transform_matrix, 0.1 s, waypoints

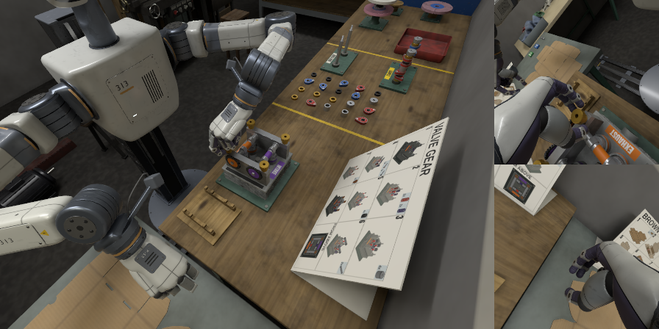R 563 -284 135, 0 0 -100, 100 5 0, 24, tips 15 27 124, 23 66 126, 7 67 125, -9 40 66, -21 39 59. L 437 25 164, 0 0 -100, 32 95 0, 28, tips 14 -25 124, 24 -68 125, 7 -68 125, -10 -42 56, -22 -41 51. Camera 765 -272 657, -40 45 -80, 80 60 -6
right matrix: -0.051 0.999 -0.005 0.563 0.999 0.051 -0.002 -0.284 -0.002 -0.005 -1.000 0.135; gripper: 0.024; thumb: 0.015 0.027 0.124; index: 0.023 0.066 0.126; middle: 0.007 0.067 0.125; ring: -0.009 0.040 0.066; little: -0.021 0.039 0.059
left matrix: -0.947 0.320 0.000 0.437 0.320 0.947 0.004 0.025 0.001 0.004 -1.000 0.164; gripper: 0.028; thumb: 0.014 -0.025 0.124; index: 0.024 -0.068 0.125; middle: 0.007 -0.068 0.125; ring: -0.010 -0.042 0.056; little: -0.022 -0.041 0.051

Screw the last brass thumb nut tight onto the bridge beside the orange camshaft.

right matrix: -0.050 0.999 -0.002 0.563 0.999 0.050 -0.004 -0.284 -0.004 -0.002 -1.000 0.135; thumb: 0.015 0.028 0.124
left matrix: -0.901 -0.433 0.003 0.437 -0.433 0.901 -0.003 0.024 -0.001 -0.005 -1.000 0.165; gripper: 0.029; index: 0.023 -0.068 0.125; ring: -0.010 -0.040 0.062; little: -0.021 -0.039 0.056
